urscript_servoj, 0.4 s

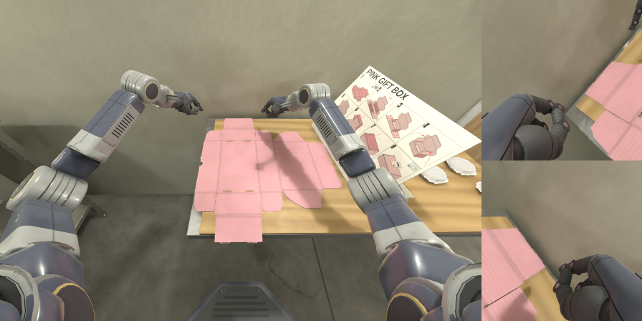R joints 20 67 -47 53 52 -57 -9, 733 -133 862, 19 9 -98, 88 42 21, 0, tips 33 78 94, 28 106 124, 6 41 64, -10 38 58, -22 37 54. L joints 36 75 -63 71 60 -64 8, 678 186 906, 14 -6 -99, -93 33 -15, 0, tips 33 -78 95, 28 -106 124, 5 -40 64, -10 -38 59, -22 -38 55. Torso joints 455. Base. Head 0 49. Camera 113 0 1313, 66 0 -75, 0 -100 0
servoj([0.3438, 1.1778, -0.8281, 0.9311, 0.8998, -0.9974, -0.1512]) # right
rq_move(255) # right
set_thumb([0.033, 0.078, 0.094]) # right
set_index([0.028, 0.106, 0.124]) # right
set_middle([0.006, 0.041, 0.064]) # right
set_ring([-0.010, 0.038, 0.058]) # right
set_little([-0.022, 0.037, 0.054]) # right
servoj([0.6255, 1.3074, -1.0964, 1.2357, 1.0396, -1.1123, 0.1437]) # left
rq_move(255) # left
set_thumb([0.033, -0.078, 0.095]) # left
set_index([0.028, -0.106, 0.124]) # left
set_middle([0.005, -0.040, 0.064]) # left
set_ring([-0.010, -0.038, 0.059]) # left
set_little([-0.022, -0.038, 0.055]) # left
set_torso([0.455])
set_base([0.000, 0.000, 0.0000])
set_head([-0.0008, 0.8515])

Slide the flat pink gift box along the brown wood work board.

servoj([0.3446, 1.1773, -0.8284, 0.9337, 0.8992, -0.9982, -0.1500]) # right
set_index([0.029, 0.111, 0.121]) # right
set_little([-0.021, 0.037, 0.054]) # right
servoj([0.4559, 1.2637, -1.1053, 0.9625, 1.0767, -0.9015, -0.0341]) # left
set_index([0.029, -0.109, 0.122]) # left
set_middle([0.005, -0.039, 0.064]) # left
